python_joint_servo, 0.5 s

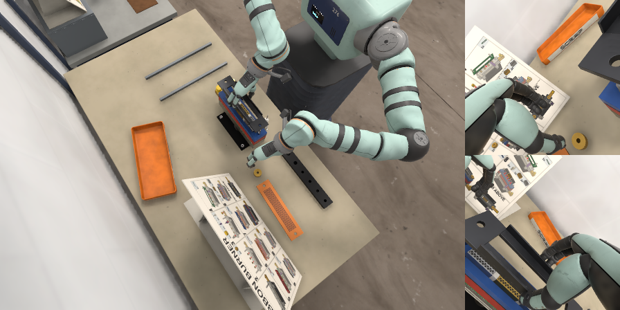R joints 127 22 -98 86 -121 79 -111, 513 110 188, 0 0 -100, 100 6 0, 47, tips 13 10 104, 17 69 105, 3 69 105. L joints 65 78 -49 108 89 -77 64, 556 292 134, -1 0 -100, -99 12 1, 44, tips 13 -11 105, 17 -68 105, 3 -68 105. Torso joints 222. Base. Camera 782 453 940, -18 -26 -95, -85 52 2
right.servo_j([2.218, 0.392, -1.706, 1.506, -2.104, 1.383, -1.930])
right.gripper.move(0.047)
right.move_thumb(0.013, 0.010, 0.104)
right.move_index(0.017, 0.069, 0.105)
right.move_middle(0.003, 0.069, 0.105)
left.servo_j([1.143, 1.360, -0.855, 1.883, 1.550, -1.344, 1.121])
left.gripper.move(0.044)
left.move_thumb(0.013, -0.011, 0.105)
left.move_index(0.017, -0.068, 0.105)
left.move_middle(0.003, -0.068, 0.105)
torso.move(0.222)
base.move(0.000, 0.000, 0.000)

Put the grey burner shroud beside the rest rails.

right.servo_j([2.193, 0.767, -1.730, 1.848, -2.164, 1.353, -1.942])
right.gripper.move(0.032)
right.move_thumb(0.014, 0.030, 0.101)
right.move_index(0.017, 0.057, 0.104)
right.move_middle(0.003, 0.063, 0.105)
left.servo_j([1.387, 1.242, -0.961, 2.070, 1.624, -1.704, 1.672])
torso.move(0.223)
